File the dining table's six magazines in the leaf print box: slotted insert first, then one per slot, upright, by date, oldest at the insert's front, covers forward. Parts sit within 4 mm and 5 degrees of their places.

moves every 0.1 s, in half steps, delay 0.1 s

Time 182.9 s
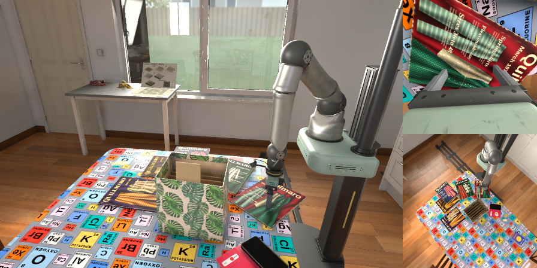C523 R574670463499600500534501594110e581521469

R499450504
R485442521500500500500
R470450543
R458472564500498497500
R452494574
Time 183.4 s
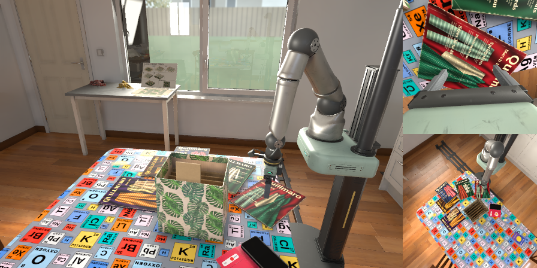C523 R571658468499600500534501594110e587510474

R457508565
R469512547498500499500
R484508526
hold
hold
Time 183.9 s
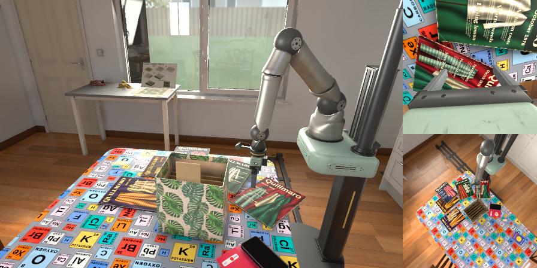C523 R562659483501600499533501595110e579511488

hold
R498530499
R500558500
R500556500
R504540498502502501500
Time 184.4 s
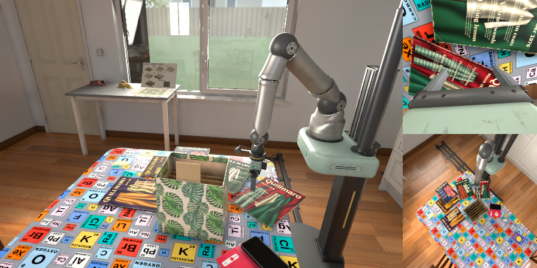C523 R562665483501600499533501594110e574517488

R528520494502510501500
R551506488500520500500
R558506483501528498500
R555506477501534498500
R549506475501540498500
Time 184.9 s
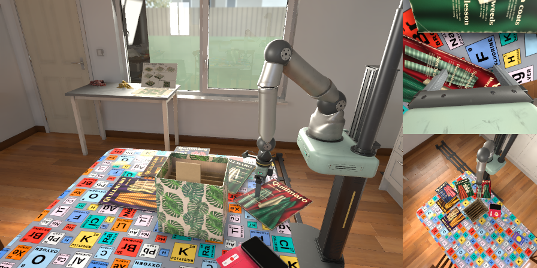C523 R570670481499600499546502589110e571521487

R539506475503544497500
R530504473503546497500
R526504472503546497500
R522504469501546496500
R519506467501546496500
